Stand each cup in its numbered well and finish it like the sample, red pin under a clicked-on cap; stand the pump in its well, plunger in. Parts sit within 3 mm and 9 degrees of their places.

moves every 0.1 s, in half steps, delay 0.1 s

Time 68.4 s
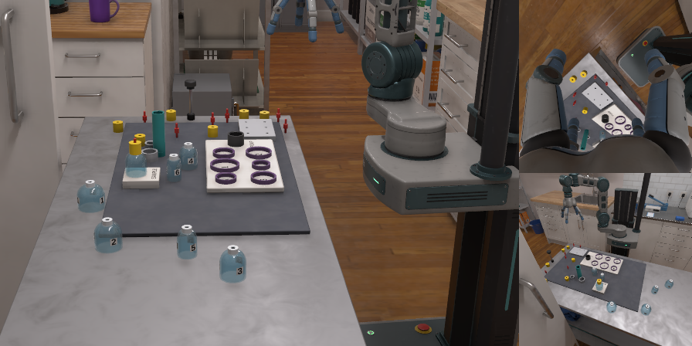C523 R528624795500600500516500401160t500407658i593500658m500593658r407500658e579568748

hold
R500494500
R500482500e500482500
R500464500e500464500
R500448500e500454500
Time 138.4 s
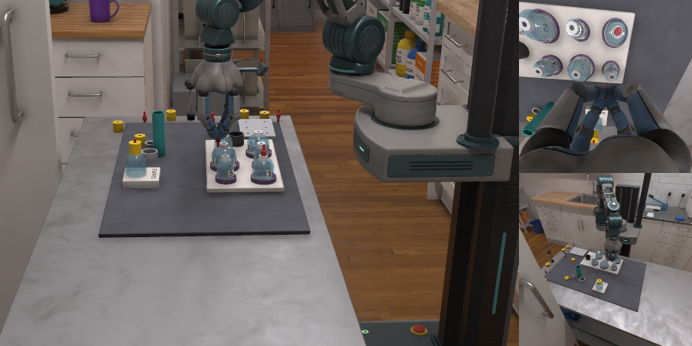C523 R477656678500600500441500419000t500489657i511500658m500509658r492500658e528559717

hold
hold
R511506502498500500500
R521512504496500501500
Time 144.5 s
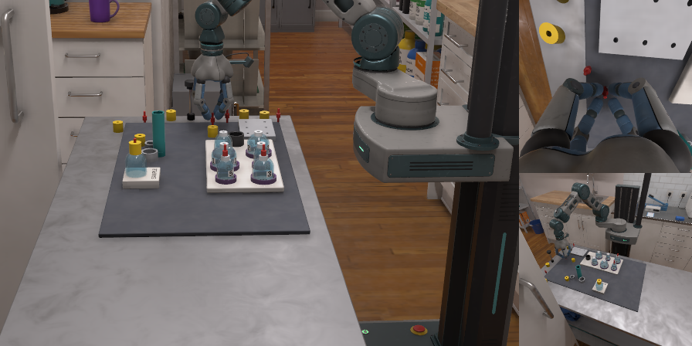C523 R467679779500600500442500419016t500483657i518500657m500518657r482500658e523571762

Rt500505500i495500500m500495500r506500500
Rt500505500i495500500m500495500r506500500
Rt500505500i495500500m500495500r506500500
Rt500506500i495500500m500495500r506500500
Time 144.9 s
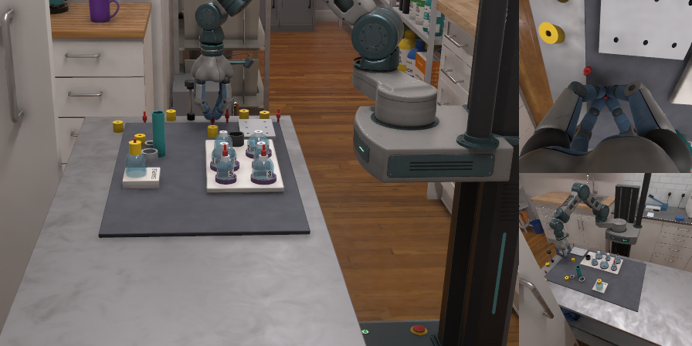C523 R467679779500600500442500419006t500488658i513500658m500513658r488500658e523571762

Ri494500499m500494499r506500499
R502488498t500503498i496500498m500496498r504500497
R504470491t500505496i492500495m500491495r509500495
R512456469t500508494i488500492m500487492r513500492
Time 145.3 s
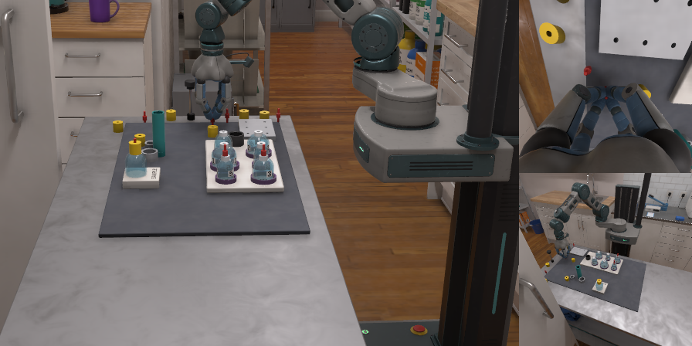C523 R467677779500600500442500419002t500490658i511500658m500512659r490500659e525570761

R523452436t500509495i487500492m500487492r514500492
R532458411i488500493
R536468398
R537476396
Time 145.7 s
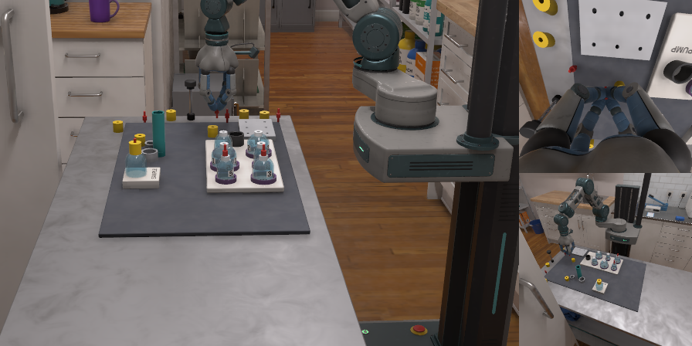C523 R472668768499600500442500419001t500491657i510500657m500511657r491500658e531563755

R539478394
R539480394e540480465
R538480392
R539480394
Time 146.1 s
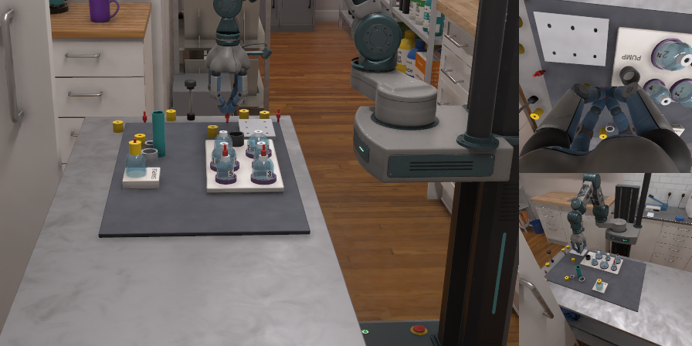C523 R481663743499600500442500419001t500491657i510500657m500511657r491500658e541556745

R538480392
R538482392
R539482394
R537480396
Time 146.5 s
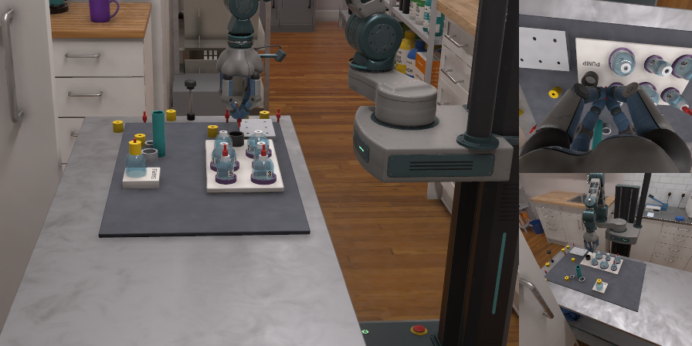C523 R489659720499600500441500419001t500491657i510500657m500511657r491500658e546553738

R536480398
R531488414
R524502438
R515506464
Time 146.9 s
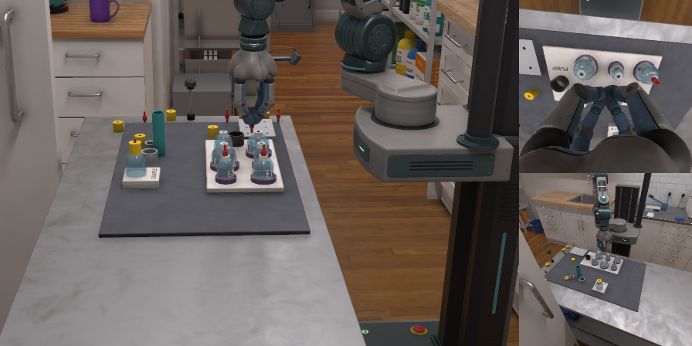C523 R496656701500600500441500419001t500491657i510500657m500511657r491500658e547552734

R505504485
hold
hold
hold
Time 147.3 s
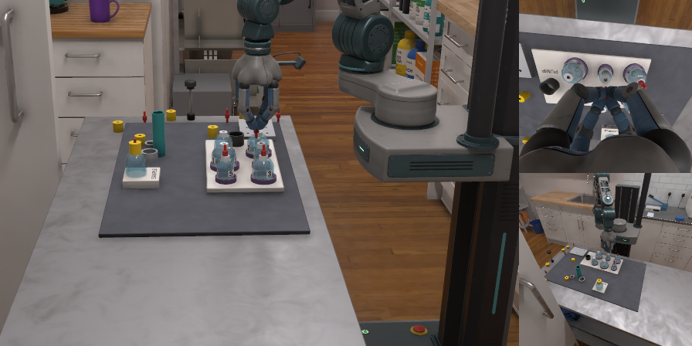C523 R497657697500600500442500419001t500491657i510500657m500511657r491500658e546552733

hold
hold
R513506503498500500500
R522512506496500501500
R519516504
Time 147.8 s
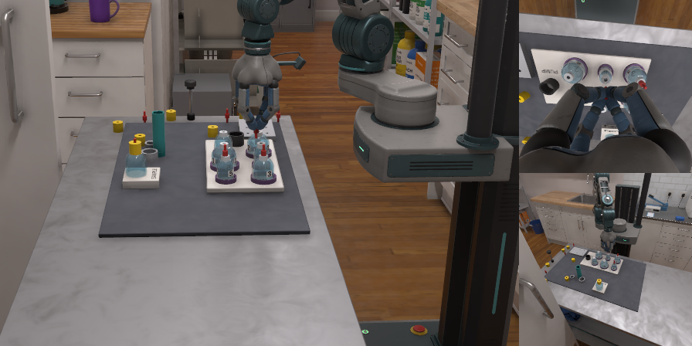C523 R499658698500600499441499419001t500491657i510500657m500511657r491500658e548552734

R509518502
R502522502
R500522500
R500514500
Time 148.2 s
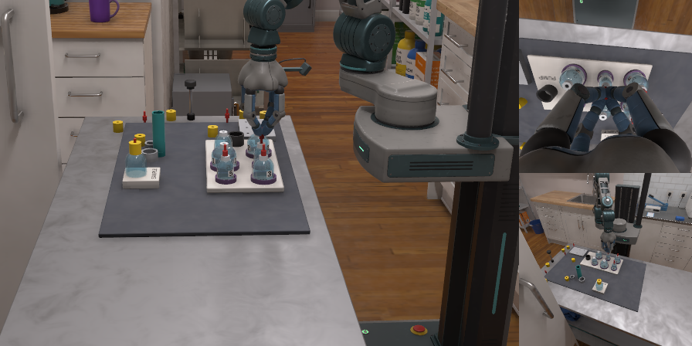C523 R500662698500600498442498419001t500491657i510500657m500511657r491500658e546552733

hold
hold
hold
Rt500504498i494500497m500494497r507500496
R500502500t500500499i499500500m500501500r500500501
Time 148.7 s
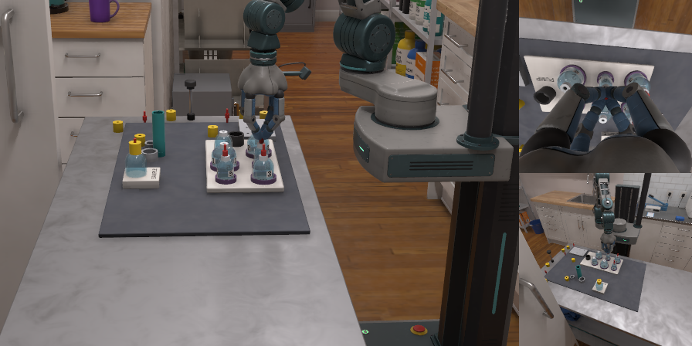C523 R500663698500600498442498419001t500491657i510500657m500511657r490500658e546552733

Rt500498500i502500500m500502500r498500500
Rt500496500i504500500m500504500r496500500
Rt500489500i511500499m500510499r489500499
R500500500t500489500i511500500m500510500r488500499
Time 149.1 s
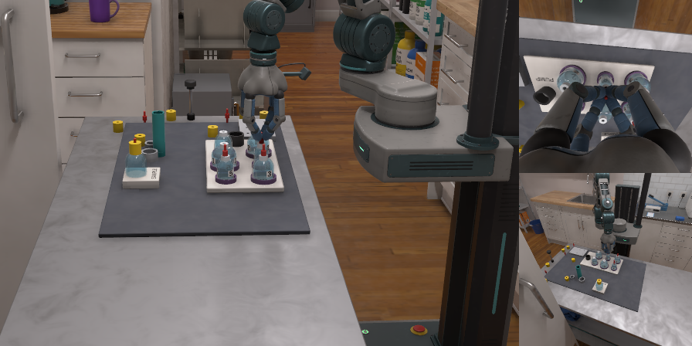C523 R500663698500600498442498419011t500486657i515500657m500516657r486500658e546553733

Rt500492500i507500500m500506500r492500499
Rt500497500i502500500
R500492500
R500476500
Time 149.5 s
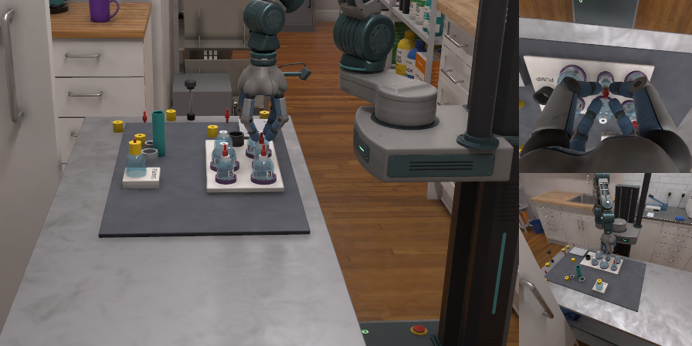C523 R500663698500600498442498419025t500478657i522500657m500522657r478500657e546552733

R497472513
R491482535
R482496561t500496500i504500500m500504500r496500500
R478506587
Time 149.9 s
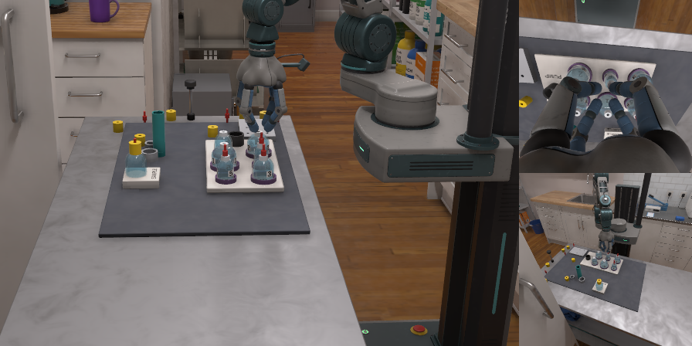C523 R499659705500600498442498419026t500477657i522500657m500522657r477500657e549552736

R475512602
R472516608
R470516611e494510530
R470516611502500502500e490514531
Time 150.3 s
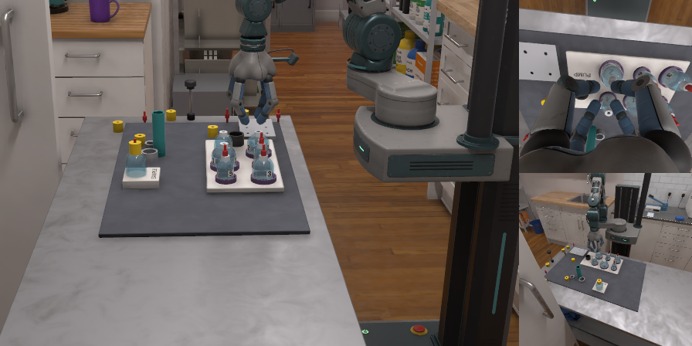C523 R493662727500600498442498419032t500474657i526500657m500526657r474500657e548553742

R472516610e484514530
R470516609e476514532
R470514609502502500500e475518536
R472514610
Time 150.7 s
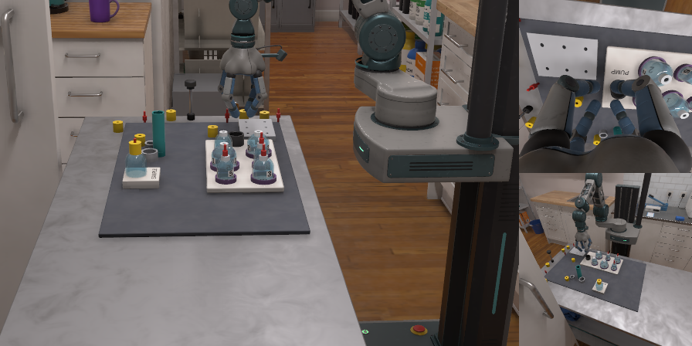C523 R486665750500600498442499419032t500474657i526500657m500526658r474500657e544556749

R472516608502500502500
R472516606
R472514608
R473514606
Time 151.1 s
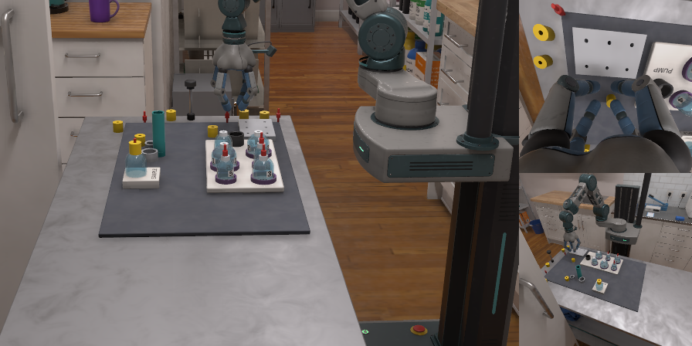C523 R481668773500600499442499419032t500474657i526500657m500526658r474500657e537561759

R476518591
R481522565
R488518537
R495508515
